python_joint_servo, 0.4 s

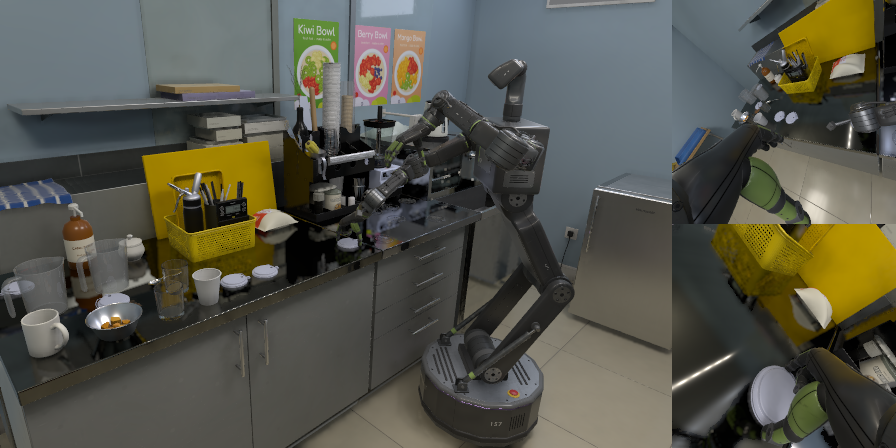R joints 64 -3 -89 47 30 -77 89, 602 -17 15, -4 -9 -100, 89 -46 1, 56, tips 15 -1 124, 15 96 125, 6 44 71, -10 40 63, -21 39 57. L joints 109 62 -78 124 81 -91 62, 427 228 389, 0 0 -100, -100 0 0, 96, tips 15 12 123, 21 -106 124, 4 -106 125, -13 -107 122, -28 -104 102. Torso joints 473. Base. Camera 641 1730 707, 1 -94 -33, -100 -1 2
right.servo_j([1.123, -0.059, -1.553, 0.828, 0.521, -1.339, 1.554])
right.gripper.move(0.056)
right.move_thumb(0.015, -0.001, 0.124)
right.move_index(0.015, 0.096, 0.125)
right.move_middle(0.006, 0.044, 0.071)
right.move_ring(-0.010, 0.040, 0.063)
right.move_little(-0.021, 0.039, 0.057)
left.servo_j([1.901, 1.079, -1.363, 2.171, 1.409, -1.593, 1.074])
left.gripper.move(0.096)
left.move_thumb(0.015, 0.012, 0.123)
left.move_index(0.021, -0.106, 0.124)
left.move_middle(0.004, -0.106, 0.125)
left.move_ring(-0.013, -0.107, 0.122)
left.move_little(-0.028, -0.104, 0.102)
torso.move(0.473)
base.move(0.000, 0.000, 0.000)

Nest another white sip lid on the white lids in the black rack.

right.servo_j([1.208, 0.085, -1.532, 1.117, 0.568, -1.485, 1.565])
right.gripper.move(0.041)
right.move_thumb(0.016, 0.005, 0.125)
right.move_index(0.015, 0.090, 0.126)
right.move_middle(0.006, 0.044, 0.067)
right.move_ring(-0.010, 0.041, 0.059)
right.move_little(-0.021, 0.040, 0.054)
left.servo_j([1.903, 1.078, -1.362, 2.172, 1.410, -1.595, 1.076])
